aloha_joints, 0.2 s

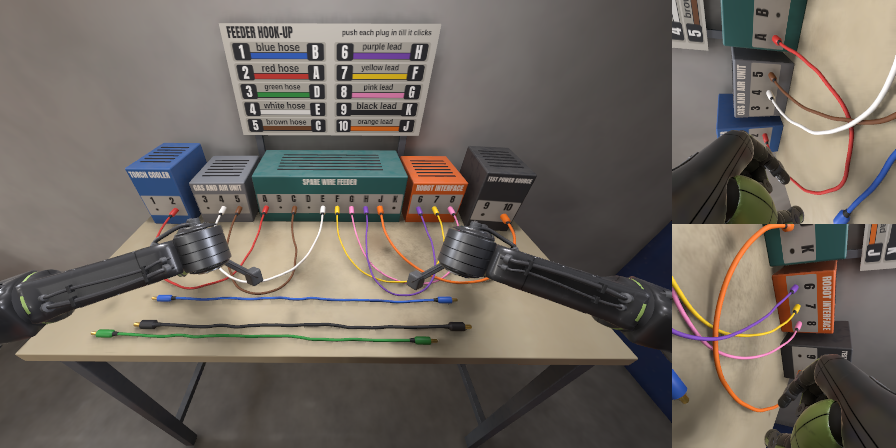R joints 71 50 -76 119 23 -108 37, 493 -310 104, 3 -71 -70, 100 3 1, 13, tips 15 27 125, 16 67 126, 6 44 74, -10 40 66, -21 39 60. L joints 73 53 -78 120 26 -108 39, 485 334 105, -1 70 -71, -100 -2 -1, 14, tips 15 -26 125, 15 -67 125, 7 -43 74, -10 -41 66, -21 -39 60. Torso joints 394. Base. Camera 109 4 516, 79 1 -62, 1 -100 0
[1.281, 0.925, -1.355, 2.087, 0.446, -1.889, 0.689, 0.14, 0.015, -0.026, 0.125, 0.015, -0.067, 0.125, 0.007, -0.043, 0.074, -0.010, -0.041, 0.066, -0.021, -0.039, 0.060, 1.247, 0.871, -1.323, 2.078, 0.406, -1.888, 0.646, 0.14, 0.015, 0.027, 0.125, 0.016, 0.067, 0.126, 0.006, 0.044, 0.074, -0.010, 0.040, 0.066, -0.021, 0.039, 0.060, 0.394, 0.000, 0.000, 0.000]

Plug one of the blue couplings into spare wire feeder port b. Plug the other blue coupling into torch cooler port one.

[1.284, 0.914, -1.358, 2.080, 0.444, -1.895, 0.687, 0.14, 0.015, -0.026, 0.125, 0.016, -0.067, 0.126, 0.006, -0.043, 0.074, -0.010, -0.041, 0.066, -0.021, -0.039, 0.060, 1.245, 0.877, -1.322, 2.072, 0.407, -1.878, 0.644, 0.14, 0.015, 0.027, 0.125, 0.015, 0.067, 0.125, 0.006, 0.044, 0.074, -0.010, 0.040, 0.066, -0.021, 0.040, 0.059, 0.394, -0.014, 0.044, -0.002]
